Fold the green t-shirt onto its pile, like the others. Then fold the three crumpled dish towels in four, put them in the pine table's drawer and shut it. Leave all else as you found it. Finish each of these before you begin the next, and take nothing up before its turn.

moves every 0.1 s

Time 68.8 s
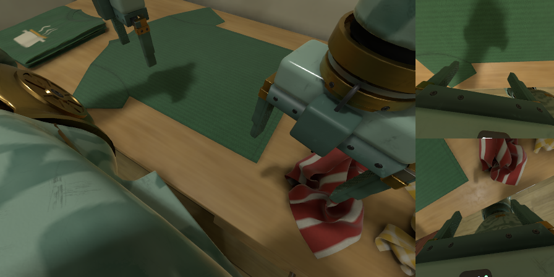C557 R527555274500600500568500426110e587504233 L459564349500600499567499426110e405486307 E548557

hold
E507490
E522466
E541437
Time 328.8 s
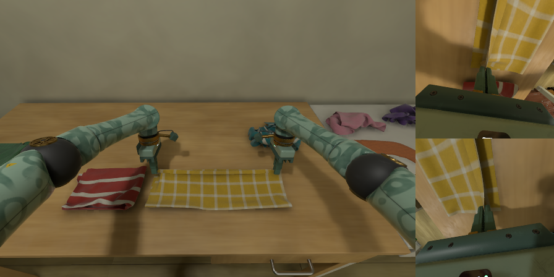C545 R565647348499596471500529596003e579574296 L451647349500596471499471404002e428568301 E500545

R501506506 L499506505503500500500
hold
L499499500501500501500
hold
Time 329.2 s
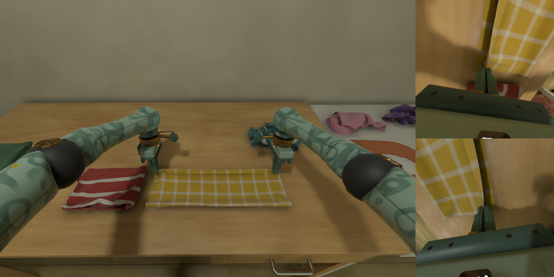C545 R565648350499597474500526597002e578575296 L451648351500597474499474403002e429569301 E500545

hold
R501499500502500499510 L500499501502500500511
R500499501504500500520 L500499502504500500520
R500499502505500500500 L500499502505500500500
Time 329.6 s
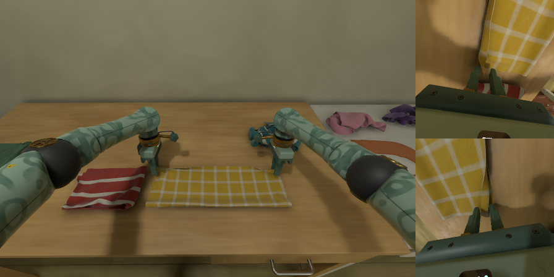C545 R565648350500597477501523597022e580575295 L451648351500597477499477403022e426569300 E500545

R500498503505500500504 L501499502505500500504
R500499504506500500500 L500499504506500500500
R500500505507500500500 L500500505507500500500
R500500508508500500500 L500500508508500500500
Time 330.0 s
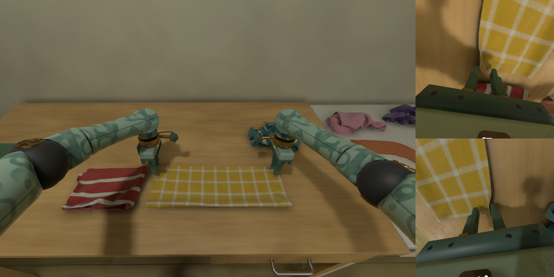C545 R565648352500599485501515599026e585576293 L451648353500599486500486401026e421568300 E500545

R500500511509500500500 L500500511509500500500e492496499
R500500515510500500500 L499501514510500500500e493496500
R500501517511500500500 L500501516511500500500e495498499
R500501514510500500500 L500500514510500500500
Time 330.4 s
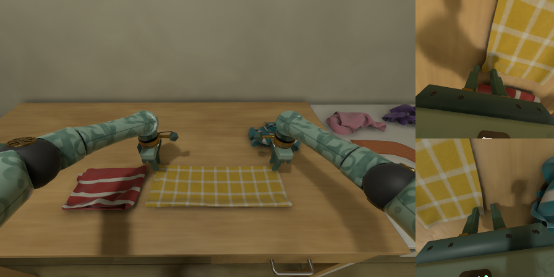C545 R565648358500600499501501600026e587577291 L451649359500600500500500400026e419567299 E500545

R500499510508500500500 L500499511508500500500
R500496505506499500500 L500496506505500500500
R500491502504500500505 L500491502504500500505
R500484500 L500483500
